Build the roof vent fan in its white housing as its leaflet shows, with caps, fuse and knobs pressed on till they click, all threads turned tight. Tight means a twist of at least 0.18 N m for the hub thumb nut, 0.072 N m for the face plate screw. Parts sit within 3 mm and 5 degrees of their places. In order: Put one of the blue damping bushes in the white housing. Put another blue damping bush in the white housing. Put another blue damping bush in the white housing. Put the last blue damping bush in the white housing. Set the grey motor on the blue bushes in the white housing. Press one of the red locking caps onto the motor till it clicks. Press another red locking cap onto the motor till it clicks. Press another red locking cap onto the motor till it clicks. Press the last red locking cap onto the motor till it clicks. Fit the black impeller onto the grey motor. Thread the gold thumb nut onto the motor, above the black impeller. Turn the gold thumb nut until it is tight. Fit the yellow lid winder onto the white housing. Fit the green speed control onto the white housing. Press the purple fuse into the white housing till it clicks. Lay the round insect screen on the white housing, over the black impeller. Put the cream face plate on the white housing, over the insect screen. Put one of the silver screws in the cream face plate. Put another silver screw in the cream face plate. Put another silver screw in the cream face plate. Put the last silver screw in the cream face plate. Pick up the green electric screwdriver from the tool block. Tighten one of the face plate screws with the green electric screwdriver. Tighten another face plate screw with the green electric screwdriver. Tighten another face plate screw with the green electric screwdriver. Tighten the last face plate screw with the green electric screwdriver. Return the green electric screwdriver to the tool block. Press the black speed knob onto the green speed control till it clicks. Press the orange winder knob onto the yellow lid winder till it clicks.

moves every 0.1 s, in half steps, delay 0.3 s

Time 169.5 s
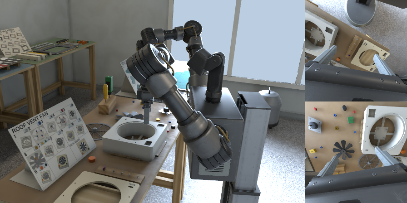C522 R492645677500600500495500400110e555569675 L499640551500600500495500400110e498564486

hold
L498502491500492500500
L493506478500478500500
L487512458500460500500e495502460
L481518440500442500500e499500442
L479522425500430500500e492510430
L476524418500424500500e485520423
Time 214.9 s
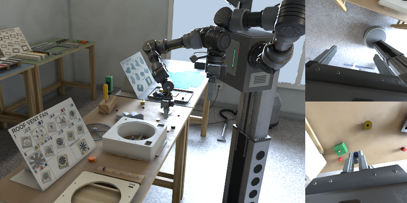C522 R525703685500600500529500596014e501607735 L562608538500600500528500596110e614527505

R436456397e471456403
R436464395e480464403
R437476391500502500500e485462396
R440498389500506500500e493474389
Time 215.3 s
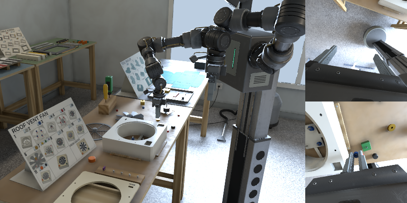C522 R511693664501600500527500596014e493599716 L562608538500600500528500596110e614527505

R442520388500508502500
R449540392
R454552399500502502500
R460558415
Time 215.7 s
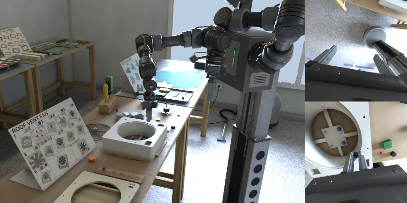C522 R498692641501600500531499595014e492594694 L562608538500600500528500596110e614527505

R469558431
R481552459
R492546480
R499530496
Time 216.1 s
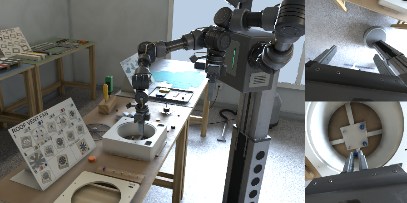C522 R490702623501600501532499595014e497602674 L562608538500600500528500596110e614527505

hold
hold
hold
hold
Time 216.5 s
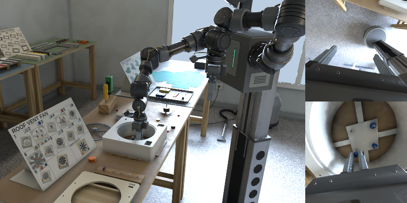C522 R489709620500600500532500595014e500606670 L562608538500600500528500596110e614527505

R500502502
R500506502
R500510502
R502512500
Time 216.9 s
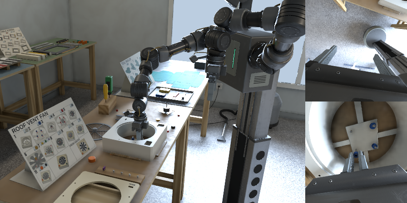C522 R489709620500600500532500595014e500607670 L562608538500600500528500596110e614527505

R500512500
R500512500
R500512500
R500510500
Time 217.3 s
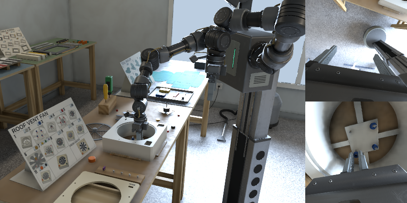C522 R489711620500600500532500595014e501608669 L562608538500600500528500596110e614527505

R500510500
R500512500
R500512500
R500510500
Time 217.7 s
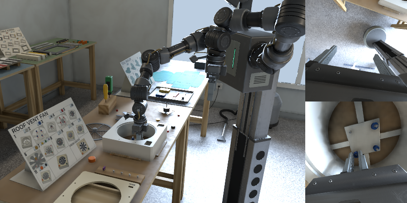C522 R489713620500600500532500595014e501610669 L562608538500600500528500596110e614527505

R500510500
R500512500
R500510500
hold
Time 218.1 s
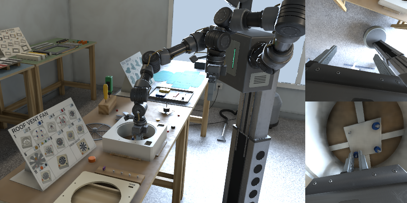C522 R489716620500600500532500595014e502612668 L562608538500600500528500596110e614527505

hold
hold
R500502500500500500512
hold
hold
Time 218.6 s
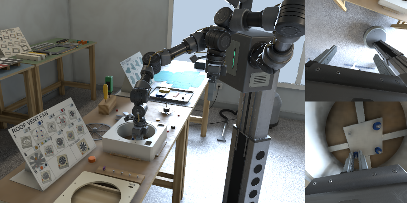C522 R489717620500600500532500595014e503612668 L563608538500600500528500596110e614527505

hold
R501488502
R501468504
R500444516500496500510
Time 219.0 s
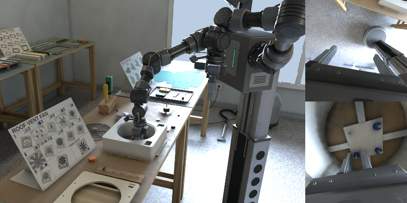C522 R489717620500600500532500595026e503612668 L562608538500600500528500596110e614527505

R500422535500490500500
R502416562500484498500
R502420587500482498500
R503438610500480500500
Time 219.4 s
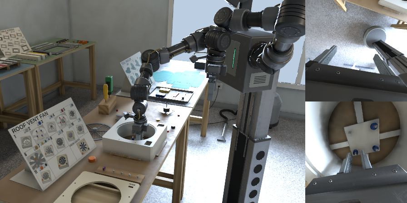C522 R489709622500600500530500595026e498605674 L562608538500600500528500596110e614527505

R503454620500482500500
R503472626500484498500
R503484626500486498500
R505498628502490499500
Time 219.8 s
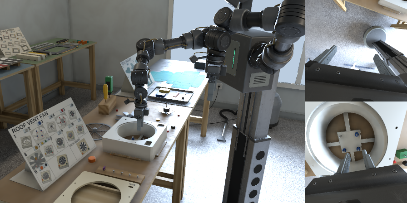C522 R490694640499600500517500599036e492595697 L562608538500600500528500596110e614527505

R503504626502494499500e517490613
R503510628500496498500e525488615
R503516626500496500500
R503520628
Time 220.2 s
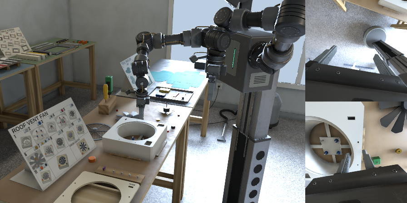C522 R490692666500600500509500600036e493592721 L562608538500600500528500596110e614527505

R504522624500498500500
R502524624
R501528626
R501528626e557500583
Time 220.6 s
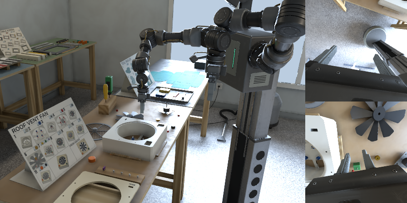C522 R491695692500600500506500600036e501591744 L562608538500600500528500596110e614527505

R502528624500498500500e555498572
R501528626e554496566
R500528623500496500500
R500524621500494500500
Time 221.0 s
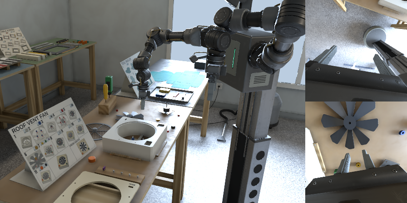C522 R491700718500600500506500600036e513591762 L562608538500600500528500596110e614527505

R500522615500492500500
R500518598500492502500
R497512573500494502500
R498506543502496500500
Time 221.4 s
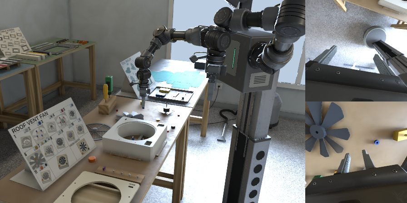C522 R491706743501600500502500600036e523591772 L562608538500600500528500596110e614527505

R498502518502498500500
R500500502
hold
hold
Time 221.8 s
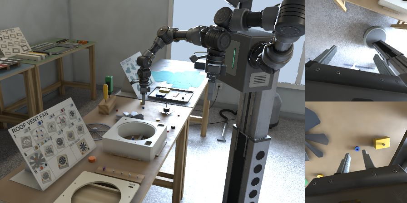C522 R491708757500600500498500600036e526591775 L562608538500600500528500596110e614527505

R500514500
R500528500
R500536500
R498534500498500500500
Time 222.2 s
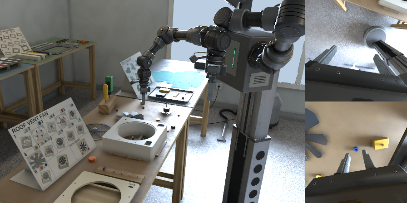C522 R491709756500600500498500600036e526592775 L562608538500600500528500596110e614527505

R500532498
R500524500
R500512500
R502504500
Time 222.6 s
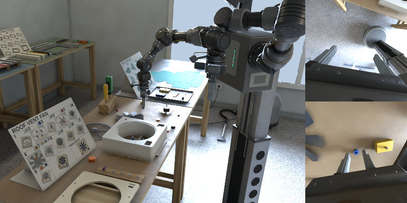C522 R491716756500600500498500600036e523596772 L562608538500600500528500596110e614527505

hold
R500500500500500500464
hold
hold
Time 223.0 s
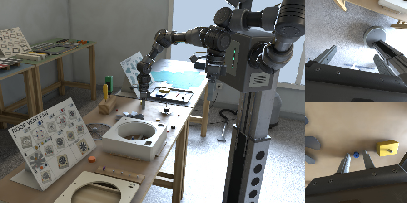C522 R491718756500600500498500600036e523597771 L562608538500600500528500596110e614527505

hold
hold
hold
hold
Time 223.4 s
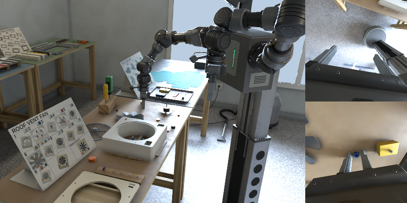C522 R491718756500600500498500600015e523597771 L562608538500600500528500596110e614527505

hold
R500482492
R497464479
R493458453
R491462426
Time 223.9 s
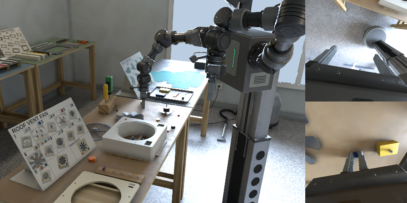C522 R491717756500600500498501600014e523596772 L562608538500600500528500596110e614527505

R488464401
R486464386
R483466379
R484468377
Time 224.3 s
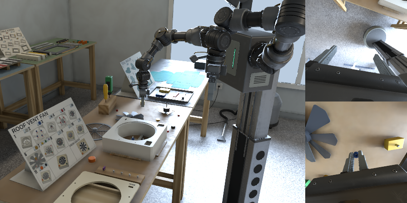C522 R489709742500600500498500600014e520594770 L563608538500600500528500596110e614527505

R484470375
R486470376
R486470377e444498413
R488472378e447492410
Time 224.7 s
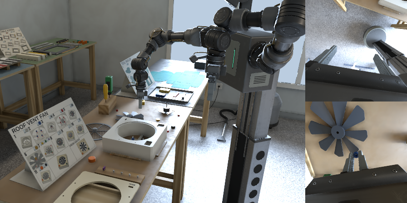C522 R486702717500600500498500600014e510594758 L562608538500600500528500596110e614527505

R490472376
R490472376
R490472376
R492474375
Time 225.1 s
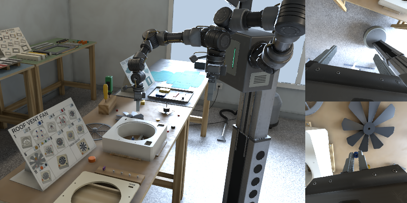C522 R483696692500600500498500600014e499593740 L562608538500600500528500596110e614527505

R492480377502500500500
R490486374
R490502376
R486516376500498502500e500512377
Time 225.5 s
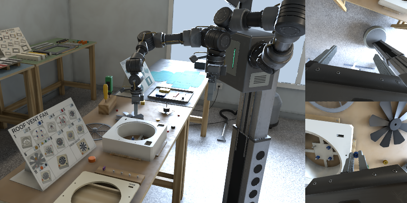C522 R481691666500600500498500600014e493593718 L562608538500600500528500596110e614527505

R482534383
R477546390
R478556409
R481556430
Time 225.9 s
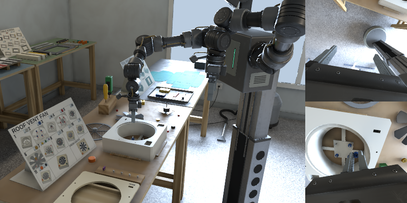C522 R478694641500600501497499600014e492596692 L562608538500600500528500596110e614527505

R489552458
R493544484
R496528499
R498512501
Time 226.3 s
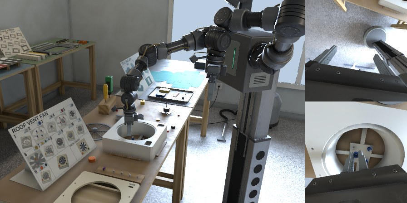C522 R475705625500600501497499600014e499604672 L562608537500600500528500596110e614527505

hold
hold
hold
R500502502
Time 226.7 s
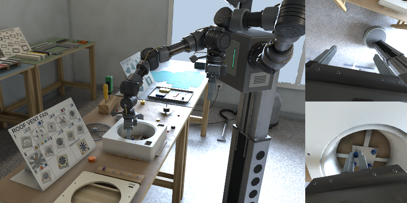C522 R474709625500600500497500600014e500607670 L562608538500600500528500596110e614527505

R501506502
R501510502
R500510500
R500510500
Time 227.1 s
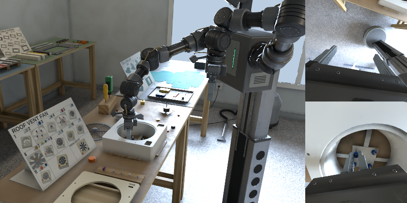C522 R474709625500600500497500600014e500608670 L562608538500600500528500596110e614527505

R500512500
R500512500
R500512500
R502512500
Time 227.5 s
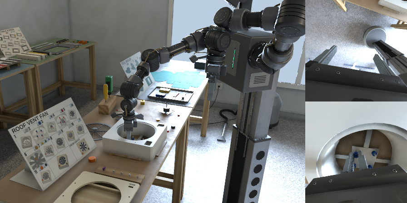C522 R474712625500600500497500600014e501609669 L562608538500600500528500596110e614527505

R500512500
R500510500
R500510500
R500510500
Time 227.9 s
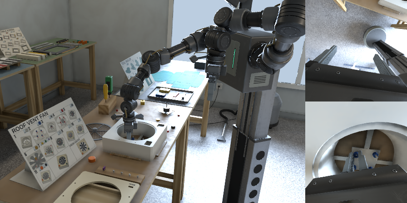C522 R474714625500600500497500600014e502611668 L562608538500600500528500596110e614527505

R500512500
hold
R500504502
R500502502
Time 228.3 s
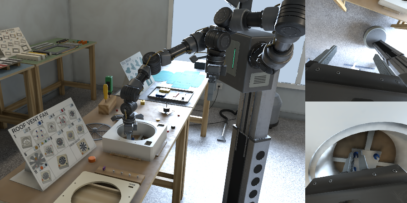C522 R474716625500600500497500600014e503613667 L562608538500600500528500596110e614527505

hold
hold
R500502500500500500512
hold
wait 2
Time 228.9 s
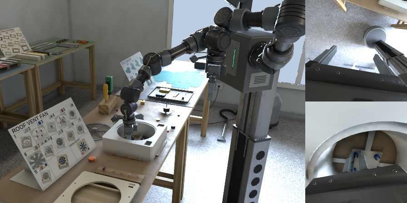C522 R474717625499600500497500600014e503613667 L562608538500600500528500596110e614527505

R501488502
R503468505
R508446516500500500538
R523426534500496500500
